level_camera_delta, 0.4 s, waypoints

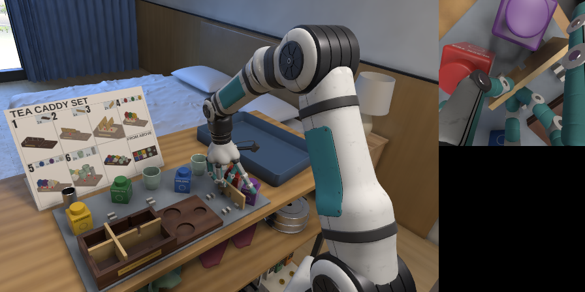R 69 585 768, 18 98 -6, -82 12 -56, 4, tips 0 -9 144, 98 -31 142, 6 8 144, -6 9 144, -89 -29 145. Camera 651, 4 51 86, 100 -8 0

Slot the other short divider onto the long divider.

R495454496500500500504t500523482i502499498m487482484r512481484l501500500
